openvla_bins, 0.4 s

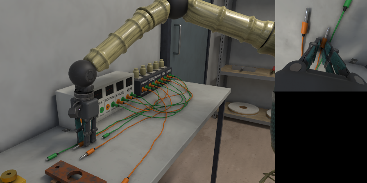R -177 162 819, -2 95 32, -83 -19 52, 19. Camera 433, -1 -95 -32

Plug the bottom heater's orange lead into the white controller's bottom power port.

128 128 128 128 128 128 0
